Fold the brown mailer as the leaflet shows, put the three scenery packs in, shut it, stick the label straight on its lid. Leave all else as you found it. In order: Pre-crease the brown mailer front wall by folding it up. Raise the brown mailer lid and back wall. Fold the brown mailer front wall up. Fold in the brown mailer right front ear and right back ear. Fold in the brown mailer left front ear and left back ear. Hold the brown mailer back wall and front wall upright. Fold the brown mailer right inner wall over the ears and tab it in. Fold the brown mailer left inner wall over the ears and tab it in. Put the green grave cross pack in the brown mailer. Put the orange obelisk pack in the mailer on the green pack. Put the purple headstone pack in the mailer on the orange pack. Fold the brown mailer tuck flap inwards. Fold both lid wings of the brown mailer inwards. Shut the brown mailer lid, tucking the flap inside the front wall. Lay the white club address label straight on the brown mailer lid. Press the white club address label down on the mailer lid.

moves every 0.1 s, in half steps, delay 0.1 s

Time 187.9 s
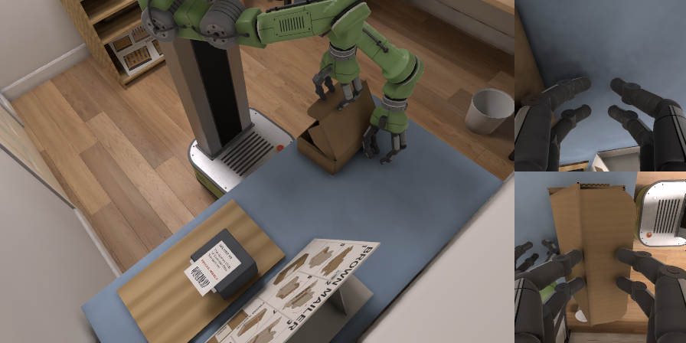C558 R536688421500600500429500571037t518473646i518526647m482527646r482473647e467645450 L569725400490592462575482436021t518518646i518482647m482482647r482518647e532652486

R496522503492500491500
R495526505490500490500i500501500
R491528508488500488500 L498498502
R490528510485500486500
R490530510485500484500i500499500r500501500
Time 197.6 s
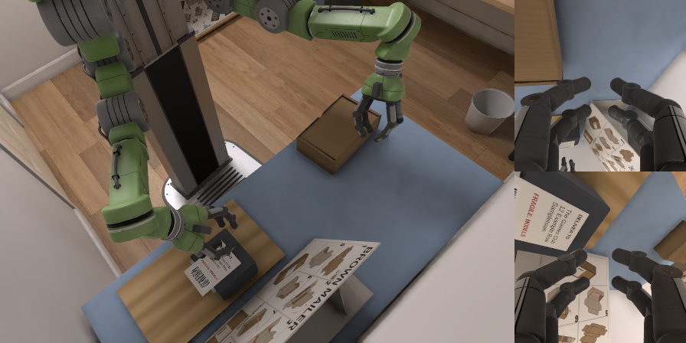C558 R462691326550583525524458588027t518478647i518521647m482521647r482479647e411650381 L558691394488587453578479441021t518518646i518482646m482482647r482518647e502649465

R429526431555538511500
R436544434551536513500e483480393 Le502498498
R442556437547532514500
R463542460530520511500
R485516486511508504500
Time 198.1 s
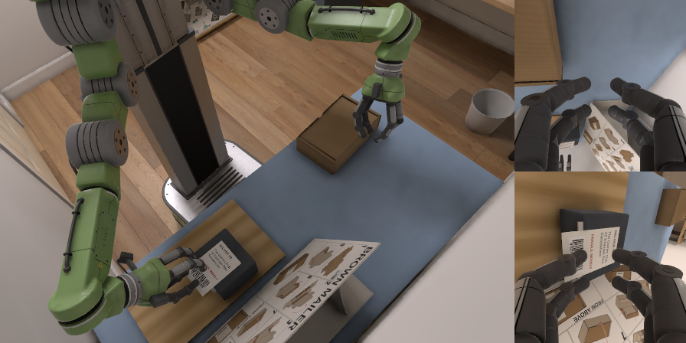C558 R445700308554571546552429548027t518478647i518521647m482521647r482479647e406643355 L558691394488587453578479441021t518518646i518482646m482482647r482518647e501648466

R499504504500502502500
hold
hold
R503516506
R503534506498500502500
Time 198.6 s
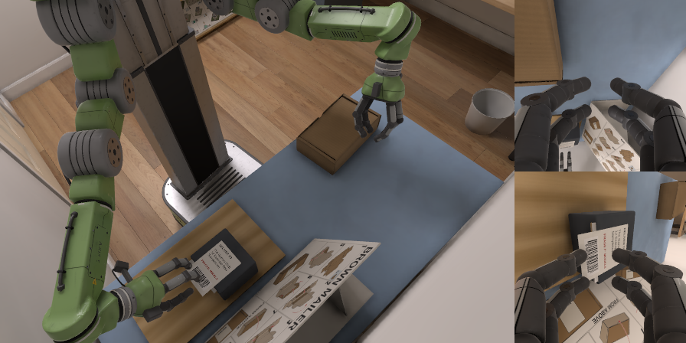C558 R445701308554571546554429546027t518478647i518521647m482521647r482479647e406644355 L558691394488587453578479441021t518518646i518482646m482482647r482518647e501648466

R503540506
R503534508
R510520512
R518508519
R520498519
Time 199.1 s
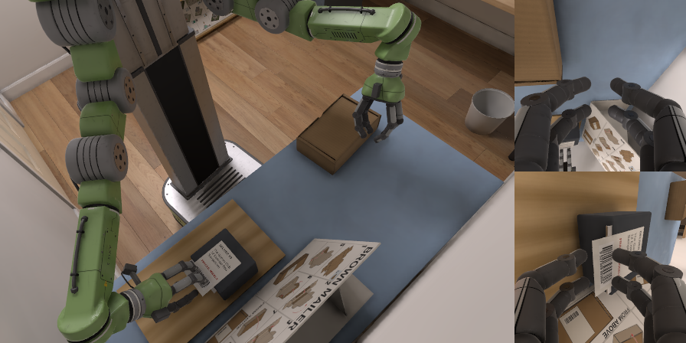C558 R446710309553571546554430546027t518478647i518521647m482521647r482479647e407649357 L558691393488587453578479441021t518518646i518482646m482482647r482518647e501648466

R517496517t500503500i500498500m500498500r500502500
R512490512t500506500i500495500m500495500r500505500
R503486506t500506500i500495500r500505500
R498482500t500506500i500495500m500495500r500505500
R496482501t500506500i500495500m500495500r500505500
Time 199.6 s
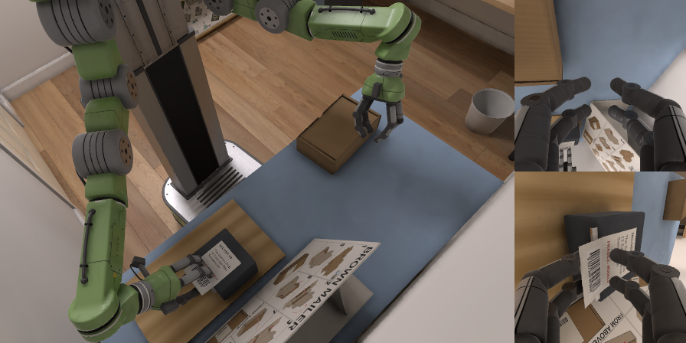C558 R449708312553571545554430546017t518484647i518517647m482517647r482483647e408649359 L558691394488587453578479441021t518518646i518482646m482482647r482518647e501648466

R496482501t500506500i500495500m500495500r500505500
R498484502t500506500i500495500m500495500r500505500
Rt500506500i500494500m500495500r500506500e499514504
R498498502t500506500i500494500m500495500r500506500
R496502501i500494500m500495500r500506500e500516498 Le502498498
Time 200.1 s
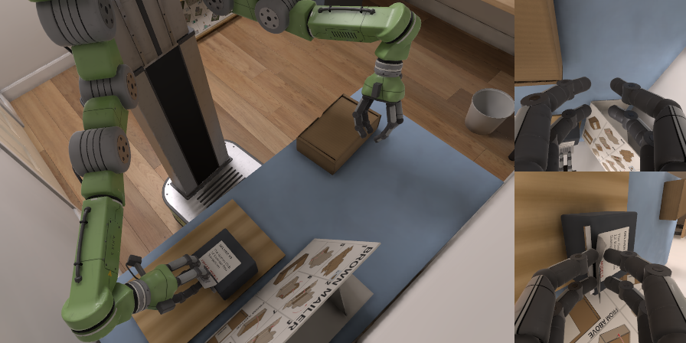C558 R449705312553571545554430546001t518493647i518510647m482510647r482490647e408648359 L558691394488587453578479441021t518518646i518482646m482482647r482518647e501648466

R496502499i500499500m500495500r500505500
Rt500504498i500495497m500497498r500503498
Rt500508496i500490495m500492496r500508496
R503488504t500511494i500485493m500487493r500512493
R505476505r500512494
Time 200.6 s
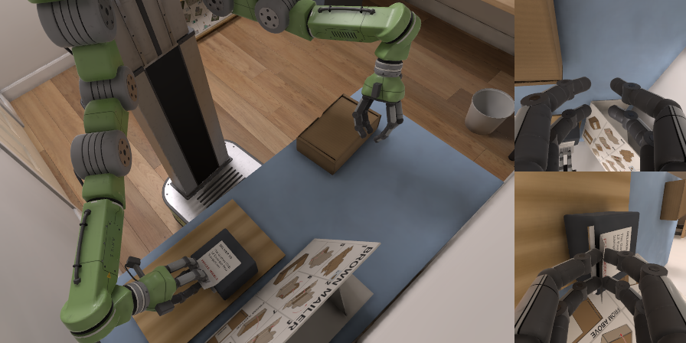C558 R448706311553571546554430546000t519495647i518509647m482508646r482494646e408649359 L558691394488587453578479441021t518518646i518482646m482482647r482518647e501648466

R506466509
R508460511
R510456512
R510454512
R512456512m500489495
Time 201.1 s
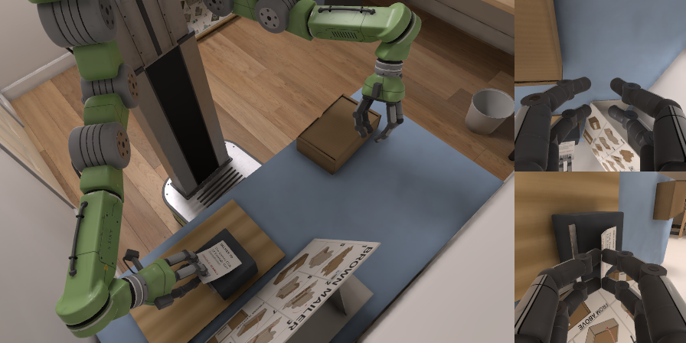C558 R450696313553572545555430546000t519496646i518508647m482507646r482495646e409643361 L558691394488587453578479441021t518518646i518482646m482482647r482518647e501648466

R513456514
R513456514
R510456512
R506470509
R503486506
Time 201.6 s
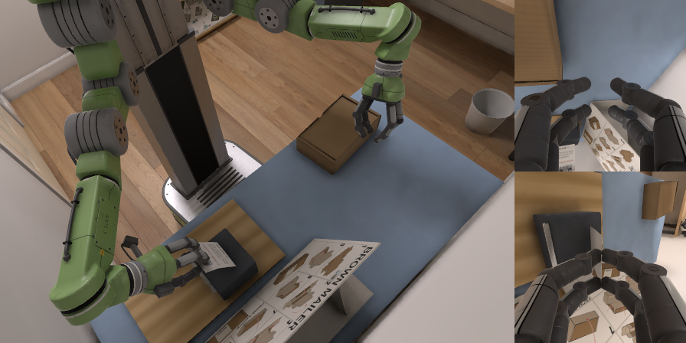C558 R453685315553572545555430546000t519496646i518508647m482507646r482495646e410637364 L558691394488587453578479441021t518518646i518482646m482482647r482518647e501648466

hold
hold
hold
hold
B498502500
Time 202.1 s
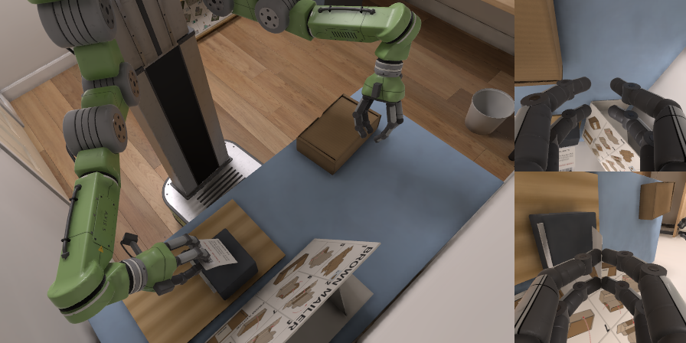C558 R454685315553571546554430546000t519496646i518508647m482507646r482495646e410637364 L558691394488587453578479441021t518518646i518482646m482482647r482518647e501648466

B491510500
B480522500
B470532500
B465538500
B465538500
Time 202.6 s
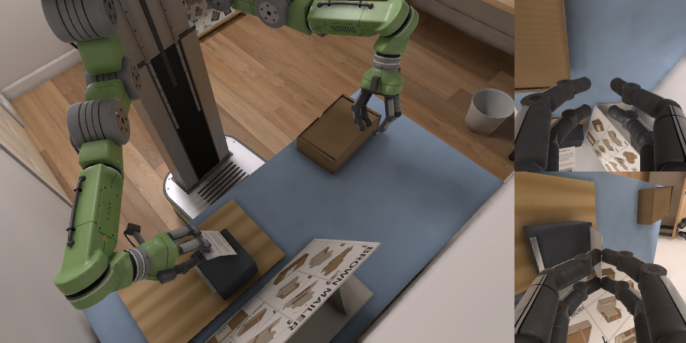C558 R454686328553571546554430546000t519496646i518508647m482507646r482495646e410636381 L558691406488588453578479441021t518518646i518482646m482482647r482518647e501648482

B471532500
B481521500
hold
hold
hold
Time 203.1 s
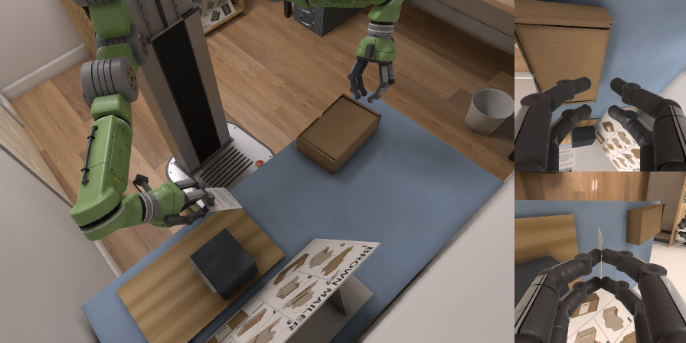C558 R454684346553572545554430547000t519496646i518508647m482507646r482495646e410637392 L558690424488587452578478441021t518518646i518482646m482482647r482518647e502648494

hold
hold
hold
hold
hold
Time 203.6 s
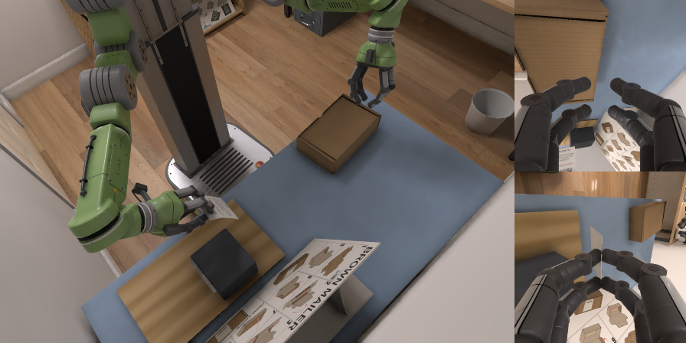C558 R454684344553571545554430546000t519496646i518508647m482507646r482495646e410636392 L558691423488587453578479441021t518518646i518482646m482482647r482518647e502648494

hold
hold
R525500526498516500500 L497500496
R552498556494532501500 L497502494498500502500
R573496570492540501500e503532566 L497502494496500503500e509510492
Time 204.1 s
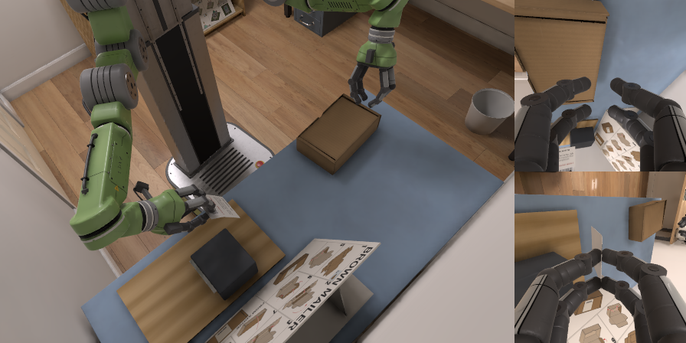C558 R458686347556572541558431543000t519496646i518508647m482507646r482495646e410641401 L558691421488588453578479441021t518518646i518482646m482482647r482518647e502648494

R590496561492542499500 L497502492496502503500e509514492
R606502547493546497500e504544556 L496504487496502503500e508512490
R621506530495546493500 L495506483497500505500
R632506511495544493500 L497506480497500505500
R638510502496542490500 L493510483497502505500
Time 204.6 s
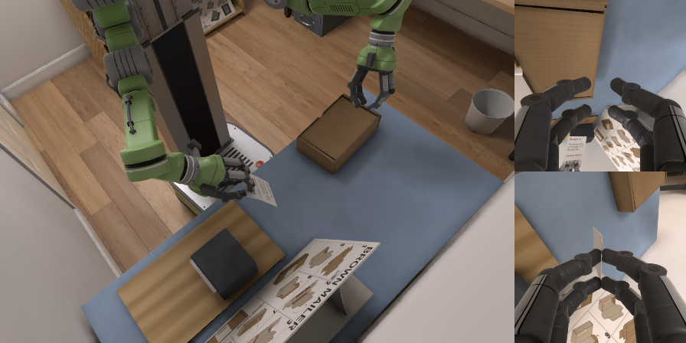C558 R485685358567573512570432522000t519496646i518508647m482507646r482495646e413651421 L557692418485586451579480441021t518518646i518482646m482482647r482518647e504650492

R635506507496542489500 L493506485496502503500
R605508543496544489500 L492508489496500503500
R560508585496542487500 L492506489496500503500
R509508620496538487500 L488506492
R479508638496534487500 L486506492
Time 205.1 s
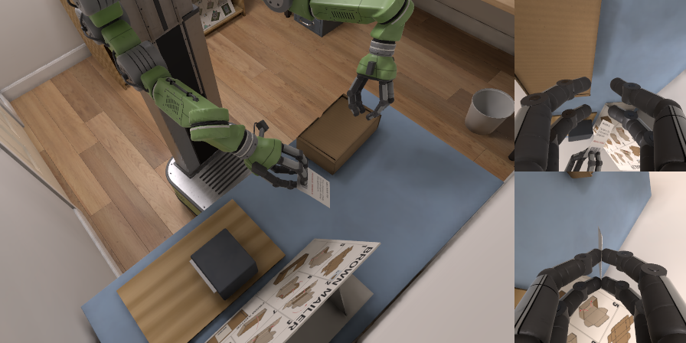C558 R511687368573567483567426498000t519496646i518508647m482507646r482495646e409657437 L556695413481584449578481441021t518518646i518482646m482482647r482518647e505651490

R486512642497538484500 L486508490
R512518638499542480500 L488510488
R544522622498544476500 L490512488
R567522606496544474500 L492512489
R584518595495540472500 L490512490
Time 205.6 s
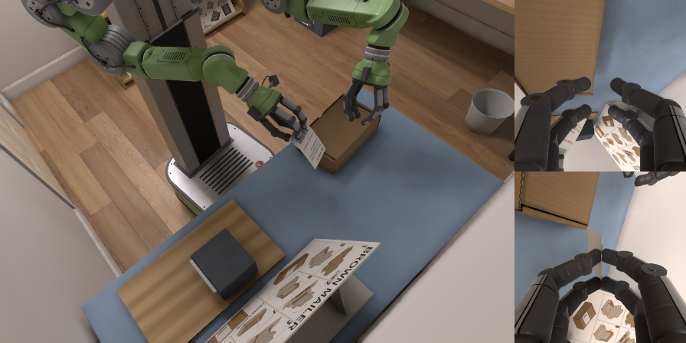C558 R514690401571554455550416479000t519496646i518508647m482507646r482495646e395660444 L553697411482584449578481441021t518518646i518482646m482482647r482518647e504653489

R585520589496534474500 L488510492
R577532580497526480500 L487510494
R558540563498516488500 L487508494
R530536533 L487508494
R506528511 L486508492
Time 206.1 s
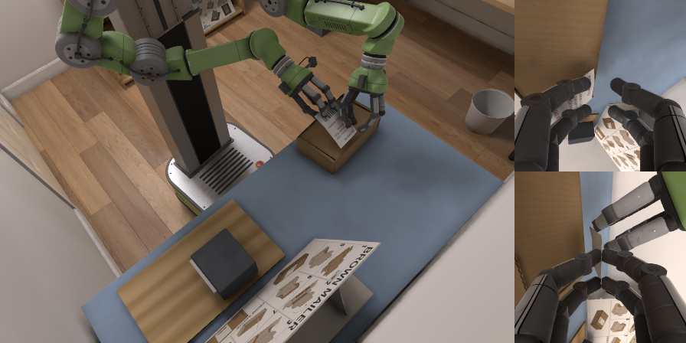C558 R533698421566541437530409472000t519496646i518508647m482507646r482495646e416668445 L550700408482584448578481441021t518518646i518482646m482482647r482518647e502654489

R492526501
R490528504
R491528506
R493522507
hold
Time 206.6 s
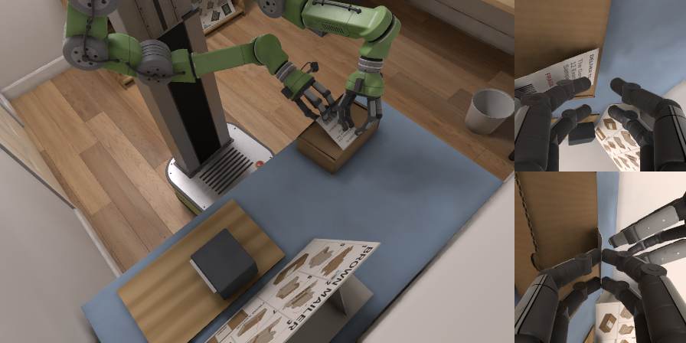C558 R532706422566541437530409472000t519496646i518508647m482507646r482495646e415670445 L549702407482584449578481441021t518518646i518482646m482482647r482518647e502655489

R496502501
hold
hold
R498498500
hold
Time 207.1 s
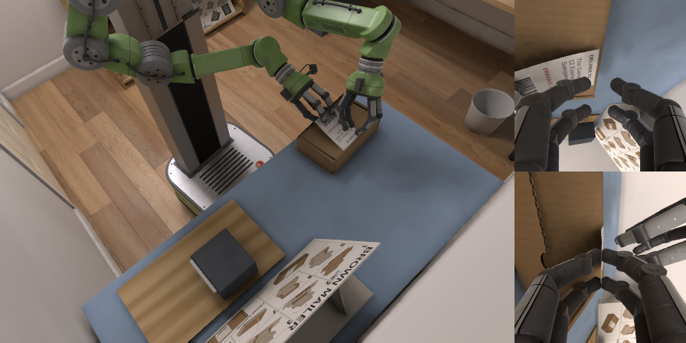C558 R531707422566541437530409472000t519496646i518508647m482507646r482495646e415670445 L549702407482584448578481441021t518518646i518482646m482482647r482518647e502655489

hold
R500498500
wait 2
R496498503 L491508495
R495498505500498498500 L484518489
L481524485
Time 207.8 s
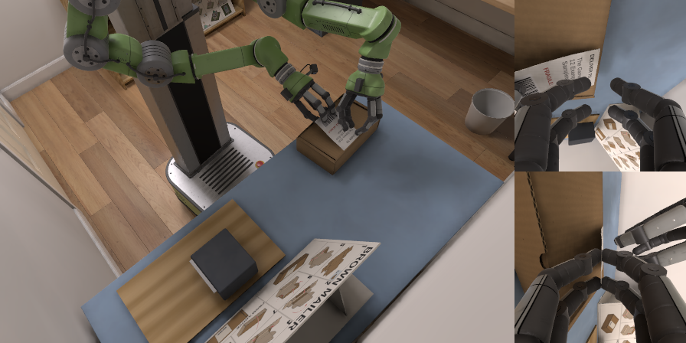C558 R531706422566541437530409472000t519496646i518508647m482507646r482495646e415670445 L548703407482584449578481441021t518518646i518482646m482482647r482518647e501656489

L483522487
L488520492
R500500500 L493520497
L498516500
L498516502
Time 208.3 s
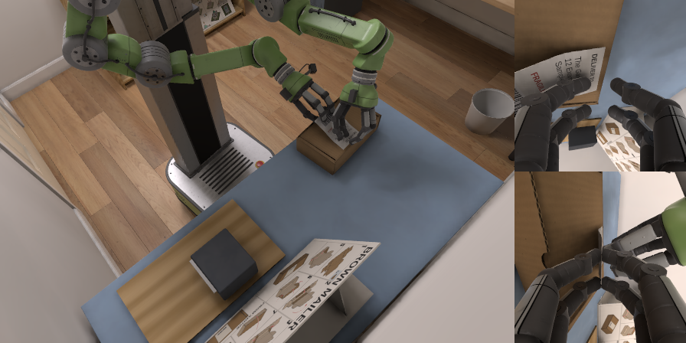C558 R531707422567541438530409472000t519496647i518508647m482507646r482495646e415670445 L546709404482584449578481441021t518518646i518482646m482482647r482518647e500658488

R498500500 L498516502
L498518502
L498518502i500498502
Rt500507496i500489495m500492496r500508496 L500520502
Rt500502499i500496499m500497499r500503499 Li500497504
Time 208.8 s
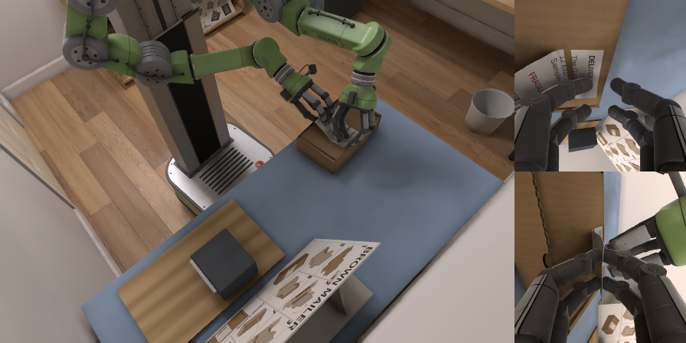C558 R531707422567541438529409472000t519496647i518507646m482507646r482495646e415670445 L545710404482584448578481441018t518518646i518484644m482482647r482518647e500658488

Rt500499500i500501500m500501500r500499500 Li500496504
R500498500t500499500i500502500r500499500
Rt500499500i500502500m500502500r500498500 Li500495504
Rt500498500i500503500m500503500r500498500 Li500494505
Rt500493499i500506500m500506500r500494499 Li500493505
